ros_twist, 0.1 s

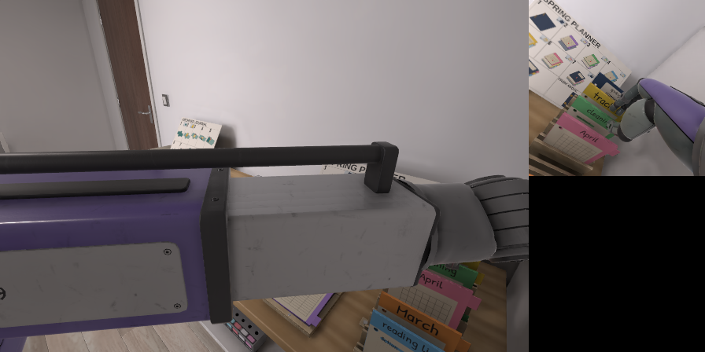R 765 -179 235, 28 9 -96, 91 30 30, 16, tips 15 32 122, 24 63 123, 6 63 123, -8 31 78, -18 32 70. Base. Camera 321 -305 517, 46 80 -38, 87 -49 1

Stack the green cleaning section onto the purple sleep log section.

twist: {linear: {x: 0.003, y: 0.000, z: -0.053}, angular: {x: 0.00, y: 0.00, z: 0.00}}
gripper: {position: 0.016}
thumb: {thumb_x: 0.000, thumb_y: 0.000, thumb_z: 0.000}
index: {index_x: 0.000, index_y: 0.000, index_z: 0.000}
middle: {middle_x: 0.000, middle_y: 0.000, middle_z: 0.000}
ring: {ring_x: 0.000, ring_y: 0.000, ring_z: 0.000}
little: {little_x: 0.000, little_y: 0.000, little_z: 0.000}
cmd_vel: {linear: {x: 0.000, y: 0.000}, angular: {z: 0.00}}
